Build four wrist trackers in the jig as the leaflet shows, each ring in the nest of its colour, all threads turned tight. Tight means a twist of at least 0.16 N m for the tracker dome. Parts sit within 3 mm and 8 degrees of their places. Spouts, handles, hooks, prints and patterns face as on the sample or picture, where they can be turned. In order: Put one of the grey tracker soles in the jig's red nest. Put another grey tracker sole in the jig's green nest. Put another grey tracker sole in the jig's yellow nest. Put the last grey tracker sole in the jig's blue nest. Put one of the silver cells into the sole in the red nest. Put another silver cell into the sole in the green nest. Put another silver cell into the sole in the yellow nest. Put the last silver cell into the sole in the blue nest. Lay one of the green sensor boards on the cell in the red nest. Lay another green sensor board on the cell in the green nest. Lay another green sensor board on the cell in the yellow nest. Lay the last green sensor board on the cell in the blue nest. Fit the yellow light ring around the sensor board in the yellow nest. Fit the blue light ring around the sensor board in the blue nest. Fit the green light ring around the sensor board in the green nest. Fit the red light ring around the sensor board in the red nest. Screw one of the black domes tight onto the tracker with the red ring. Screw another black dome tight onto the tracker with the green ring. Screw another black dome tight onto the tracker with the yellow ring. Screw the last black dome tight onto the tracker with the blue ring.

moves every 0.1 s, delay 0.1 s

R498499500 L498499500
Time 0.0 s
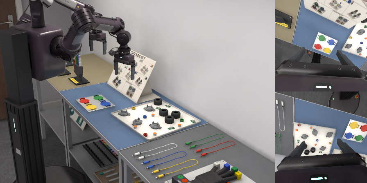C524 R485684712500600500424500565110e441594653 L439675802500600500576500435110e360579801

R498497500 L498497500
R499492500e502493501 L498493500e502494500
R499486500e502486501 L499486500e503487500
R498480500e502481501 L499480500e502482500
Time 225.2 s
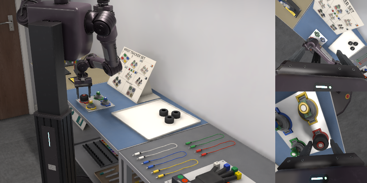C524 R415746784500600500406500467062e468672727 L450633795500600500594500466110e377541762

R500497499500451500500
R500497499500451500500
R499498499500452500500
R499498499500452500500
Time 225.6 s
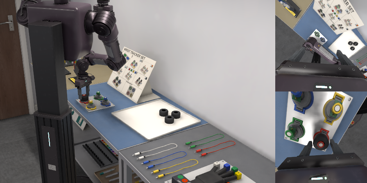C524 R415746784500600500453500412062e472667735 L450632795500600500594500466110e377541762

R500498499500451500500
R500497499500451500500
R499497499500452500500
R499498499500452500500
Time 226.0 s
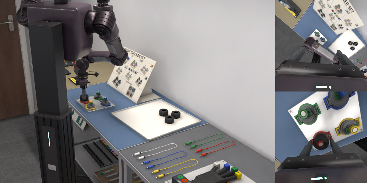C524 R415745784500600500525500403062e475662741 L450633795500600500594500466110e377541762

R499498499500451500500
R500497499500451500500
R500497499500451500500
R500497499500451500500
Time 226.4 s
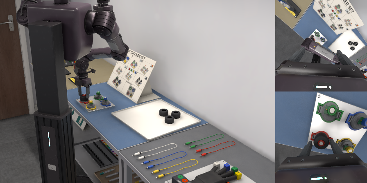C524 R415744784500600500584500445062e476656746 L450632795500600500594500466110e377541762

R499495499500452500500
R500491499500452500500
R501488499500451500503
R508487498500451500500
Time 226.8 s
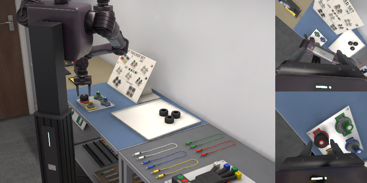C524 R415742784500600500599500516062e477650752 L450633795500600500594500466110e377541762

R519487495500454500500
R536490492500467500500
R548494489500481501500
R554498487500491501500
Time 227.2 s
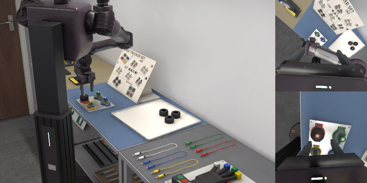C524 R424737782501600500569499572065e486642754 L450632795500600500594500466110e376541762

R555499487
R554499487
R553499488
R553500486
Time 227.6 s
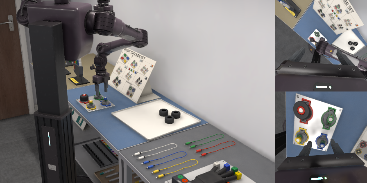C524 R448736777499600500563500577065e507637744 L450633794500600500594500466110e376541762

R553500485
R552500484
R551499483e525483469
R551499481
